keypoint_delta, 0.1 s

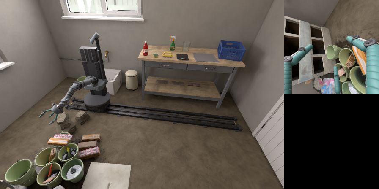R -1072 1158 1044, -72 55 -42, -21 41 89, 128. Base. Camera 1704, 0 61 79, 100 0 0

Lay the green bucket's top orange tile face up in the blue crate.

R500516500 B500500500
